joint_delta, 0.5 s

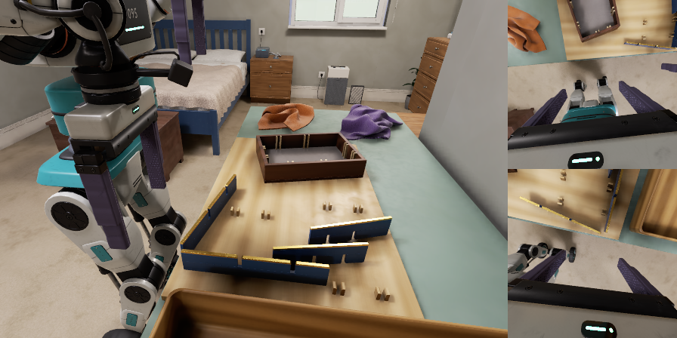R joints 36 103 -35 128 99 -85 30, 298 -413 107, 0 0 -100, 0 -100 0, 128. L joints 118 5 -81 98 -60 97 -83, 302 -51 270, 0 0 -100, 0 -100 0, 128. Torso joints 380. Base. Camera 493 -739 373, -6 86 -50, 100 8 0

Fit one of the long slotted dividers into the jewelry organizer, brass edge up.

R499495503497498496501500 L500500500499500501499500 B455496622
